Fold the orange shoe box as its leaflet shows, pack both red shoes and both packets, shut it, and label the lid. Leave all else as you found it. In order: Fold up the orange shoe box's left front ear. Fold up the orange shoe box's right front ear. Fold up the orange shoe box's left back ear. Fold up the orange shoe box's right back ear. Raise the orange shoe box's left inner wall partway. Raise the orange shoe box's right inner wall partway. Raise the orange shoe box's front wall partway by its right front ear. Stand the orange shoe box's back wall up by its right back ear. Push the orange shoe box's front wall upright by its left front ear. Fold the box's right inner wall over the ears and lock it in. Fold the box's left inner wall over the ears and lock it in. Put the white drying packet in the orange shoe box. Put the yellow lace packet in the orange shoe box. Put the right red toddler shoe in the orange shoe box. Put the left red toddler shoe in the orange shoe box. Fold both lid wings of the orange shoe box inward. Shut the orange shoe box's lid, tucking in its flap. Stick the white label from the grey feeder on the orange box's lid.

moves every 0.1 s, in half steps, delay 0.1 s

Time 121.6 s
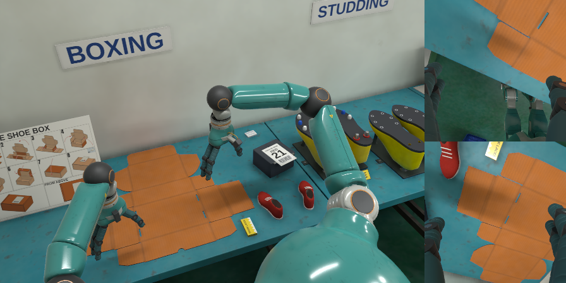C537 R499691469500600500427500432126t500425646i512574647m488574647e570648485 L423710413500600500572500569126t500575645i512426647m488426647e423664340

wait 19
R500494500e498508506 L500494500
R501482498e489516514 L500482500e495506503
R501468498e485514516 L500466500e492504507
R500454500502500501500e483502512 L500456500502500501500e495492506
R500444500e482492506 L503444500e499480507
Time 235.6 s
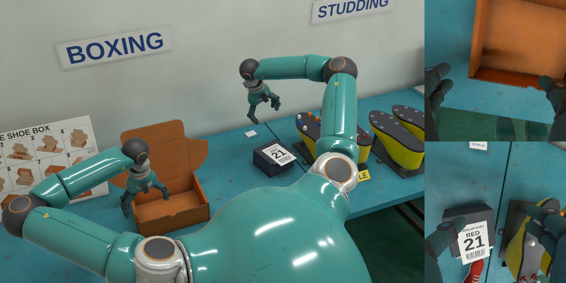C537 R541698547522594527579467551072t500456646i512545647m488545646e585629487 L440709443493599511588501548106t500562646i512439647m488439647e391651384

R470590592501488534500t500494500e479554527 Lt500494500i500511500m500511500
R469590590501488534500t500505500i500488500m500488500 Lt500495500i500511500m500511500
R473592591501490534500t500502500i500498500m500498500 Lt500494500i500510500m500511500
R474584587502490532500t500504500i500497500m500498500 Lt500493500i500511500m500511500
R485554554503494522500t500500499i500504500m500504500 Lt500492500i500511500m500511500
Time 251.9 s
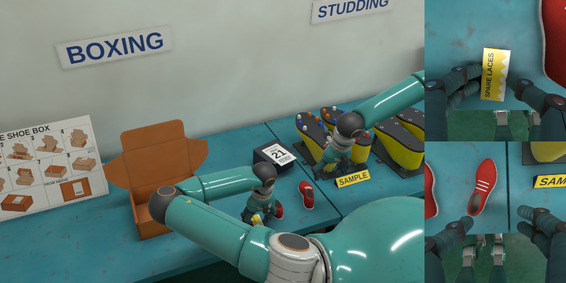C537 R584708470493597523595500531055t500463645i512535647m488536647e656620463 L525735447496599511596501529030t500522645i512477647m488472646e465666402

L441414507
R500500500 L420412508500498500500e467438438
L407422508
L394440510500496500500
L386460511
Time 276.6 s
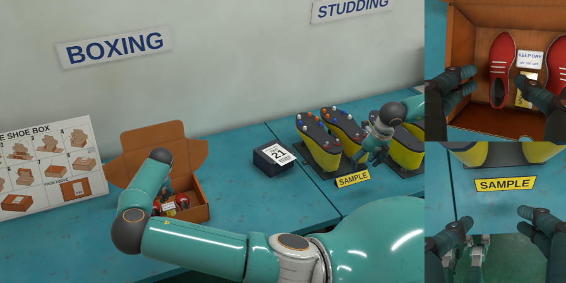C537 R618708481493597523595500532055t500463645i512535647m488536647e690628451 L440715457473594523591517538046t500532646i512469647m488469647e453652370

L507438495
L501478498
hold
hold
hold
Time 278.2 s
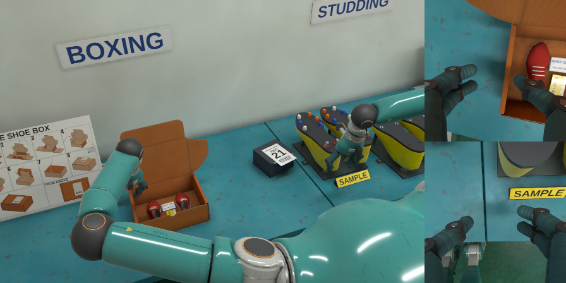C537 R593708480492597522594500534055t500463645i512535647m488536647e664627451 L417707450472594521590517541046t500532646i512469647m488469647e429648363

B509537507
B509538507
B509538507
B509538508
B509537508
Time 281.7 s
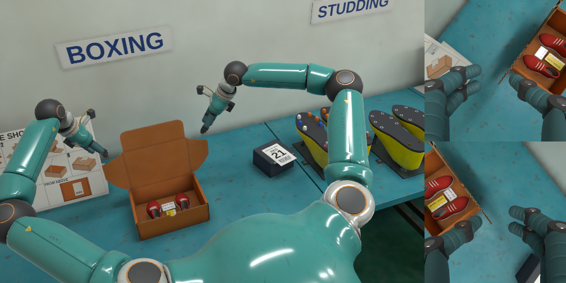C537 R487675501457588520527491596033t500475645i512525647m488524647e581624460 L402675471521588543581509442034t500526645i512475647m488475646e389647375

hold
L500500500500500500500
hold
R502500501 L500500500
hold
R502500501
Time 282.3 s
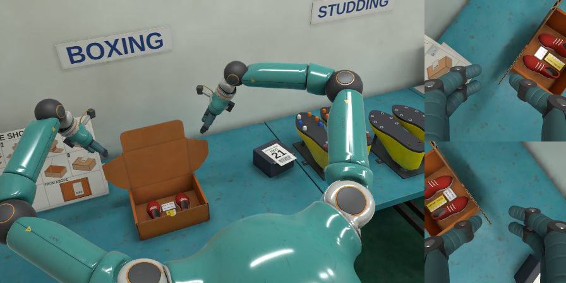C537 R487675501457588520527491596033t500474645i512525647m488524647e581624460 L401675471521588543581509442034t500526645i512475647m488475646e389647375

hold
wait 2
R492522494500502500500 L508522499e497502495
R484544488499504502500 L517544501498498499500e495510491
R480554489 L520554503
R481550492 L519550505500498500500
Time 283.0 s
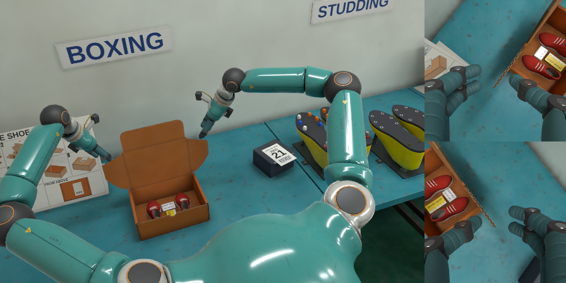C537 R485683499457588521529492595033t500474645i512525647m488525647e579625461 L404682471521588543581509443034t500526645i512475647m488475646e388649374

R481550492 L521552506
R482548491498504499500t500504500i500495500m500496500e479508507 L518548507500496497500t500496500i500505499m500503500
R488530496489520504500t500505500m500495500e482496501 L510530503496480489500i500506499m500504500
R495510496481540508500i500494500m500495500e490490497 L504510498491460483500t500495500m500504500
R503500490481552505500i500498499m500498499 L505500491487448484500t500496500i500504500m500504500
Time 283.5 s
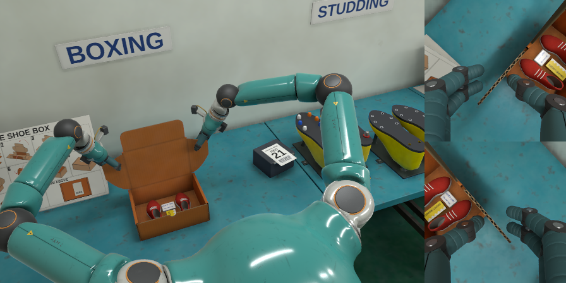C537 R481692498458588521543499590025t500479645i512520647m488520647e575626462 L408692472520588543590501456026t500522645i512480646m488478646e388652374

R505496481483556499500t500510497i500492498m500492498 L509494482485444490500t500498500i500501500m500501500
R502498476481556498500t500503499i500497499m500497499 L513500477485444490500t500490497i500508498m500508498
R500498474483556499500t500507498i500495499m500493498 L513498480486444489500t500485494i500512496m500512496
R499498476483556502500t500510497i500494498m500489497 L517500482487444487500t500492497i500506498m500508498
R497500475482558503500e474476487 L518498484488442486500m500509498
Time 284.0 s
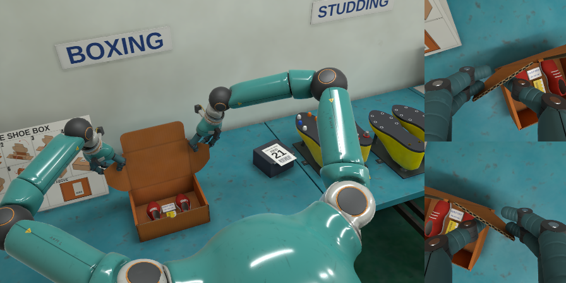C537 R482692492470592526582511556018t500482645i512514645m488520647e570620460 L411692467508592539599489507015t500517644i512490644m488479646e388648373

R496500476481558508500t500508497e474478487 L520500485490442484500t500494498i500500501m500511497
R492500478483556509500t500506498i500499500m500491498 L520500488494444482500
R491500480483556512500t500503499i500502501m500493498 L522500489495444481500i500501500e501492498
R488500480486556514500t500501500i500503502m500494499 L522500492496444479500m500508498e501492498
R487500482486556517500t500501500i500504502m500495499 L523500493500444477500t500496499i500499500m500506499e501490498
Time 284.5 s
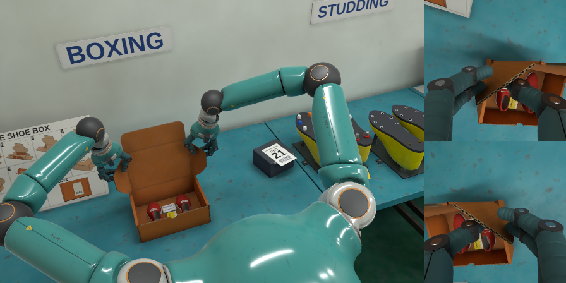C537 R480692486475593526597526500017t500482645i512512645m488520647e564615457 L417692464503593536576474560014t500516644i512490644m488480646e389646373

R485502483488554518500t500501499m500496499 L524502496503446477500t500498500i500497501m500505499
R482500483489552520500t500501500i500503501 L522500497503448477500t500500501m500504499
R482502483494546521500t500503499i500501500m500495499 L522504497506454479500t500498500i500499501m500506499
R492510475507514513500t500510496i500494498m500489497 L522510485515486494500t500491496i500505498m500511497
R502518466522480505500t500514494i500491496m500487496 L520518472521520509500i500504498m500509497
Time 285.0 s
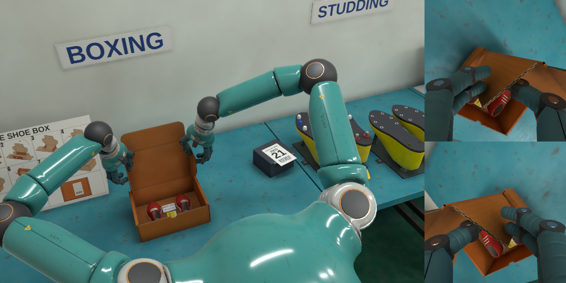C537 R476693481471590532587539469015t500483645i512514646m488518646e562611454 L422693462503590544549461578012t500515645i512488645m488483646e387646370

R510524465525474507500t500511496i500493498m500489497e518494497 L515524466522526510500i500504499m500508498
R512528469522484515500t500509496i500495498m500488496e527510508 L511528468526516503500t500493497i500503499m500509497
R514532470519490518500t500509497m500487496e525524517 L509532469527510498500t500493497i500503499m500510497
R512536472519490518500t500509496i500497499m500487495e519530521 L508536471525510497500t500491496i500504498m500511496
R514540476520488516500t500512496i500496499m500485495e517538524 L504540473526514500500t500490496i500504498
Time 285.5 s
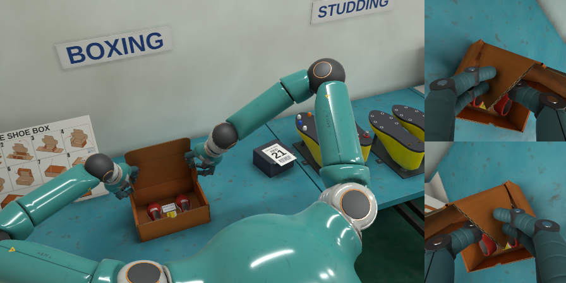C537 R479699472454577544585553494006t500488643i512505643m488516646e567614456 L426699454508577563562447558005t500512642i512494643m488485645e382649354

R515544478520486513500t500512495i500496499m500484494e513548528 L501544473524516502500t500489496i500504499m500513495
R512548484521490512500t500511496i500498500m500485495e502558532 L500546477523512503500t500490496i500502499
R510546490520496511500t500508497i500501501m500487496e489560530 L501546483520506503500i500502500m500515495
R508540493515500507500t500506498i500503501m500489496 L499540489516502502500t500490497m500514495
R504524498509500505500t500504499i500504502m500491497 L497526495512500502500t500491497m500513495
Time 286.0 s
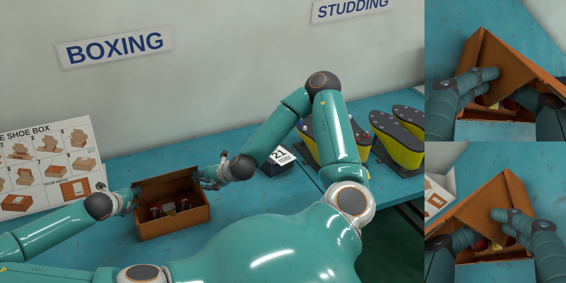C537 R481709467443563552579560512005t500488644i512503643m488515647e566626463 L428709448513563576570440539003t500511643i512497642m488485646e380655343

R502504504500502500500t500503500i500505502m500492497 L493504502498498499500t500492498i500500501m500511496
R500484513490502497500t500502500i500505502m500493497 L491484511488496496500t500494498i500498501m500509497
R497468520482504493500t500501500m500494498 L489470520481494495500t500496499i500497501m500507497
R494464521480506489500t500501500i500503501m500495498e510446472 L491466521478494495500t500499500i500495502m500505498
R493476512487504494500t500501500i500503501m500496499e499460479 L494478513485496496500t500501500i500494502m500504498
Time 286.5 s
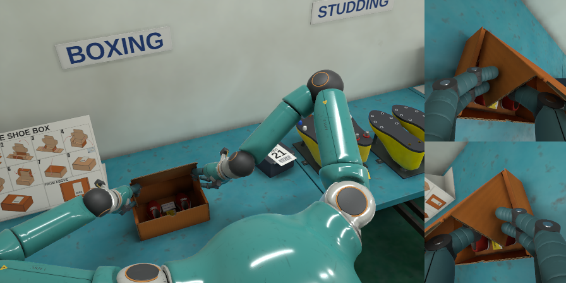C537 R480704470448571547582557504010t500485645i512509645m488515646e569620460 L427704451512571569567443547006t500513644i512493644m488486646e381652347

R495490503494502498500e499484492 Lt500501500i500495502m500503499
L499500502t500499500
Rt500500499m500497499 Lt500496499i500500501m500504499
Ri500501501 Lt500494499i500503500m500505499
R500502500
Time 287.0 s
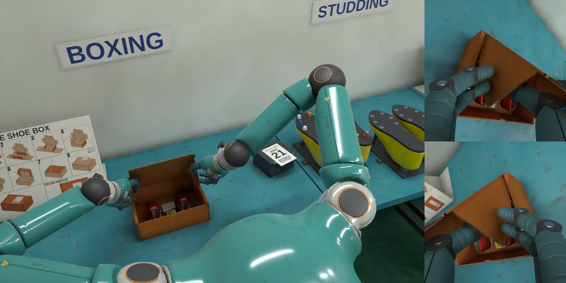C537 R480704470448572546582557503012t500485645i512512646m488515646e569618458 L426703451512572569566443548007t500513645i512491645m488486646e381651348

Rt500502500m500496499 Lt500497499i500501500m500505499
R500500500i500499500 Lt500498499i500499500m500504499
Lt500499500i500497501
Lt500499500m500502500
Lt500499500
Lt500499500i500498501m500501500
Lt500500499
Lt500500499i500499500
Lt500501500i500501499m500499500
Lt500501500i500499499m500498500
L502500501t500503500i500497500m500496500
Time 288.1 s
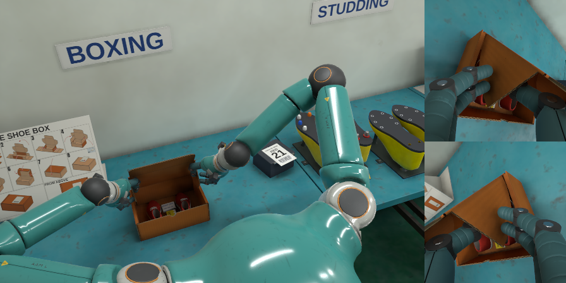C537 R480704470448572546582557503011t500485645i512511646m488515647e569618458 L426704451512572569566443548010t500515645i512489646m488486646e381651348

Lt500504500i500495500m500495500
Lt500505500i500493500m500493500
Li500494501m500493501
Lm500494501
L503492487
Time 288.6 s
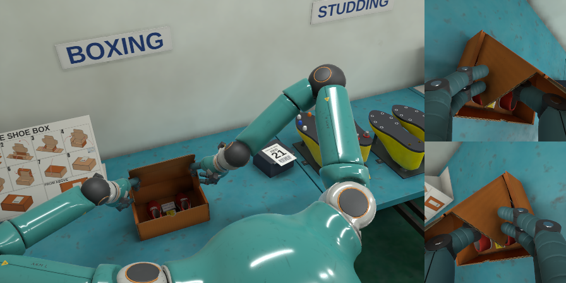C537 R480704470448572546582557503011t500485645i512511646m488515647e569618458 L426703451512572569566443548023t500520645i512482646m488478646e381651348

L507480469m500497501
L510470459i500499500
L508468458t500503500i500496500m500499500
L485476465498500499500t500511501i500488500m500492500
L453486473497500498500t500519500i500481500m500484499
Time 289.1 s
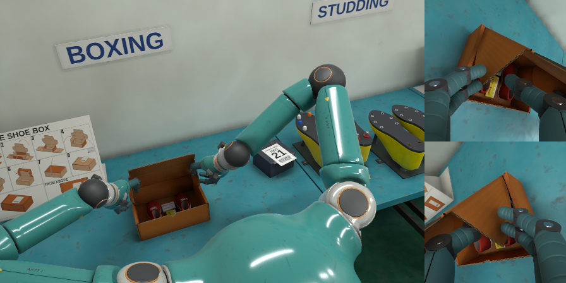C537 R480703470448572546582557503011t500485645i512511646m488514647e569618458 L427697441512572569566443548032t500524645i512477647m488474647e381646338

L446496485493498489500t500525500i500475500m500477500
R500502500502500501500 L461504494488496480500t500527500i500473500m500474500
R501504498503500502500 L476508504486496473500t500520500i500480500
R501506498 L484508510482496471500m500490499
R498504499502500501500 L487510513482494468500i500495499
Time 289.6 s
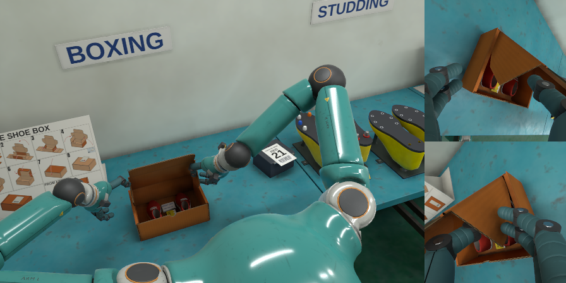C537 R480704470448571547582558504011t500485645i512511646m488514647e569619459 L418697440522575563555437555093t500556646i512446647m488445647e382645333

R498502499503500500500 L492510514482494468500e497506523
L494512513481494467500
R500502500 L494510513479494465500
L494514513479494465500
L496514517479494465500
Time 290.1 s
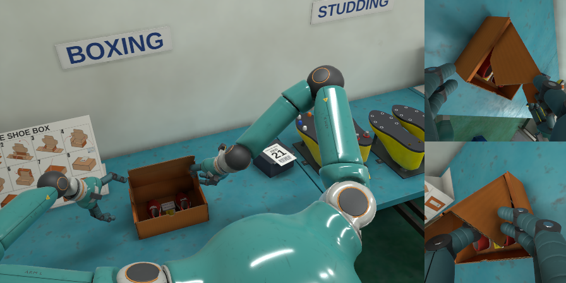C537 R480704469448570548582557505011t500485645i512511646m488514646e568619459 L416700443545574550529435571098t500558646i512443646m488443647e381649341

L498514516480494464500
L498512516480494464500
L496514515481492467500
L496514515481492467500
L496516515479494465500
